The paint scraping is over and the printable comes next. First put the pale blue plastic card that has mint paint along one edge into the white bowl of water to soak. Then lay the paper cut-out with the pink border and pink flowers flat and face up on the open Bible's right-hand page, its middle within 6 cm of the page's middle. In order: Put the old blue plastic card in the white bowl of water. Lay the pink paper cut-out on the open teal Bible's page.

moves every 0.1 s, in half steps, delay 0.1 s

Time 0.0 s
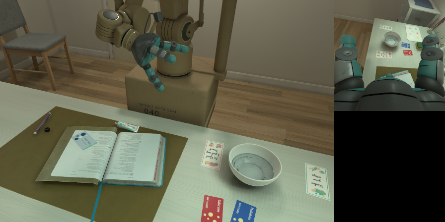C535 R504573412585540465452531418133t500420620i570540620m430540620e503480485

hold
R500506500e500506500
R500520500e500520500
R500534500e500536500
R500544500e498544499
R502548501e497544495
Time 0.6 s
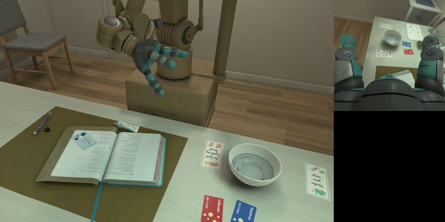C535 R504580412585540465452531418133t500420620i570540620m430540620e502487485

R500544500e497542498
R500532500e507538508
Re508522509
hold
hold
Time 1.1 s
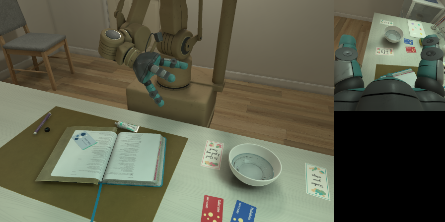C535 R505586412585540465452531418133t500420620i570540620m430540620e503494486

hold
hold
hold
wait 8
R490502500498502509500t500502500i499499500m501499500
R478506498496504517500t500505500i496497500m504497500
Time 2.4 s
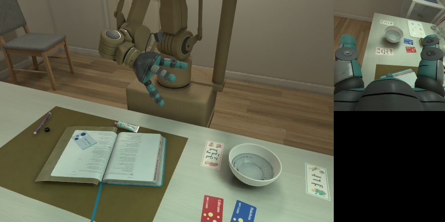C535 R504586412584540465451530418133t500420620i569540620m431540620e504494486

R471508498496506525500t500508500i493496500m507496500
R466510498495508532500t500510500i491495500m509495500
R461510497495510535500t500511499i491495499m509495499
R461510497496510537500t500511499i491495499m509495499
R463510496496510537500t500511499i491495499m509495499
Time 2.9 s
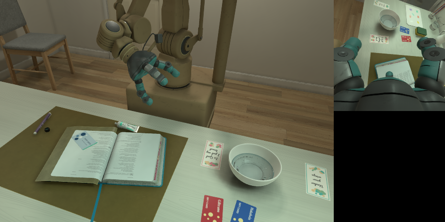C535 R495589411569559457440512421113t500433620i558533620m442533620e511493496

R464510497493510538500t500511500i491495500m509495500
R463510496493510538500t500511500i490494500m510494500
R463510496496510537500t500511500i490494500m510494500
R464510497496510537500t500503500i497498500m503498500
R464510497493510538500t500510499i488493498m512493498
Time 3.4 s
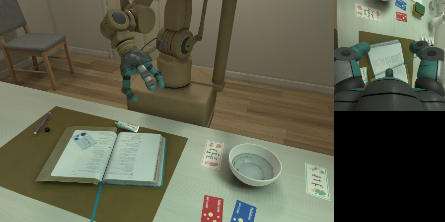C535 R485592410541576450434487426082t500449619i545526620m455526620e519494505

R464510497493510538500t500502500i498499500m502499500
R464510497496510537500i499499500m501499500
R464510497496510537500t500500501i500500501m500500501
R461512497494510536500
R457514496496510537500t500501500
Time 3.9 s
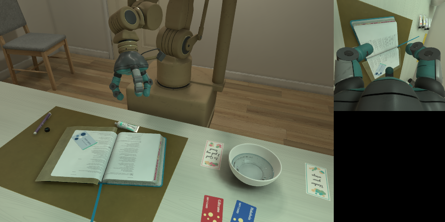C535 R475595409510582443437461433074t500453620i541524620m459524620e523496512

R453516495497510539500
R441520494501512537500
R427526493509514533500
R413534490519514521500
R409538489527514508500
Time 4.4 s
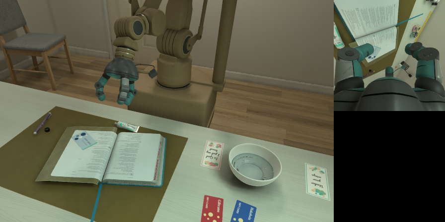C535 R459601408478582446446444437072t500453619i540523620m460523620e515494501

R416538490532514495500
R428534491532512485500
R437530493532512479500
R439530493530510478500
R444530494529510480500
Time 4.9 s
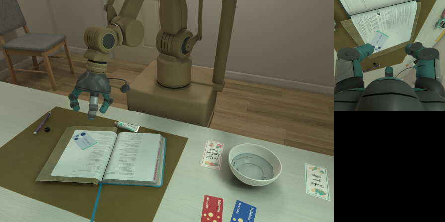C535 R439610406483595473435468431072t500453619i540523620m460523620e498495479

R449532493528510481500
R463532496524508483500
R473532496521506486500
R483530499517506488500
R491528498512504492500
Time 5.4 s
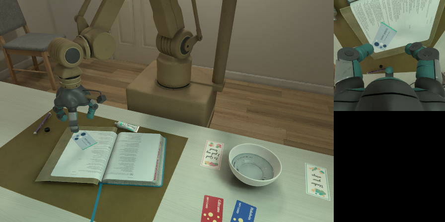C535 R428619404497600496427495431072t500453619i540523620m460523620e483502465

R497516500507502495500
hold
R502500501
hold
R500504500
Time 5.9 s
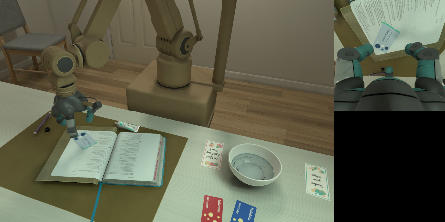C535 R428622404500600500426500432072t500453619i540523620m460523620e481504463

R502522501
R506544502
R506556502499500502500
R505554504
R503544502
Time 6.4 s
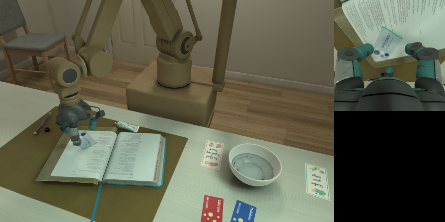C535 R429633405499600499426499432072t500453619i540523620m460523620e476508457

R500532500
R500520500
R500512500
hold
hold
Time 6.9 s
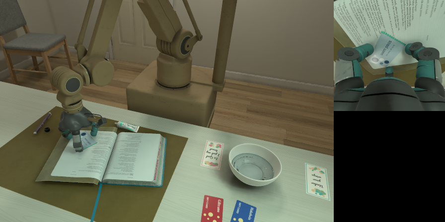C535 R429637405499600499426499433073t500453619i540523620m460523620e474510454

hold
Rt500503498i498499498m502499498
R500508500t500503499i497498499m503498499
Rt500506499i493496499m507496499
Rt500507498i492496498m507496498
R500506500t500504499i495497499m505497499
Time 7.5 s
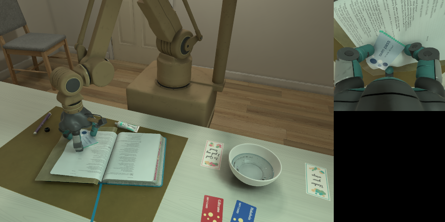C535 R429638405500600500426500432065t500457618i537522618m464521618e474510454

Rt500504499i496498499
Rt500500499i500500499m499501500
Rt500498500i501501500m497502500
hold
Rt500499500
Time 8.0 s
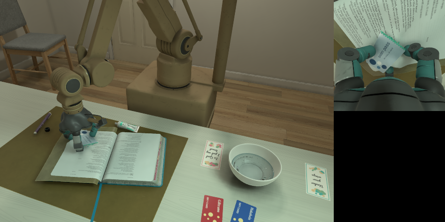C535 R429638405500600499426499432063t500458616i537521617m464521617e474511454

hold
hold
hold
hold
Rt500502500i497498499m502499499
R499504502t500501499i499500498m500500498
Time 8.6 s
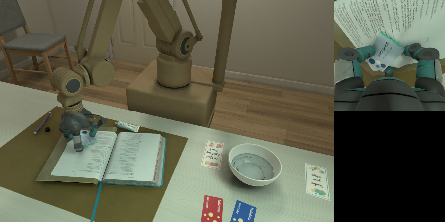C535 R429638405500600499426499432063t500458616i537521617m464521617e474511454

Ri499499500m501500500
Rt500504499i495497499m503498499
Rt500504499i495497499m504498499
hold
Rt500501499i497498499m501499499
